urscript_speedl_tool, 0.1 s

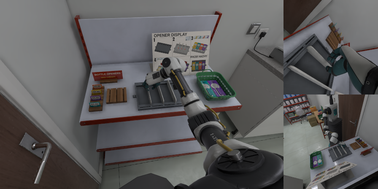R 57 564 595, -10 94 33, -99 -4 -16, 19, tips 15 30 125, 24 64 125, 6 64 125, -10 40 66, -22 40 59. Base. Head -29 45. Camera 1480, 1 72 69, 100 -1 0

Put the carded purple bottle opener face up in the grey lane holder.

speedl(in_tool([0.026, -0.204, -0.057, -0.01, 0.43, 0.13]), a=5)
rq_move(206)
set_thumb([0.000, 0.000, 0.000])
set_index([0.000, 0.000, 0.000])
set_middle([0.000, 0.000, 0.000])
set_ring([0.000, 0.000, 0.000])
set_little([0.000, 0.000, 0.000])
set_base([0.000, 0.000, 0.00])
set_head([0.00, 0.00])
